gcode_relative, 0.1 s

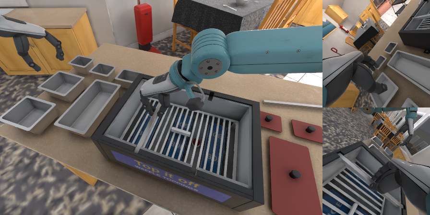R 459 17 107, -2 1 -100, 35 94 0, 7, tips 15 35 125, 21 56 126, 5 57 125. L 596 350 184, 0 0 -100, -82 58 0, 57, tips 15 -11 124, 21 -83 126, 4 -83 126. Base. Head 0 50. Camera 183 0 456, 64 0 -77, 0 -100 0

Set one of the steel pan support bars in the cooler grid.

T1 G91 G1 X0.0 Y0.0 Z0.0 A0.0 B0.0 C0.0 S0.0
T1 M100 (thumb) -1.0 -10.7 3.6
T1 M100 (index) 0.5 6.8 3.0
T1 M100 (middle) -0.1 2.1 1.2
T2 G91 G1 X0.0 Y0.0 Z0.0 A0.0 B0.0 C0.0 S57.6
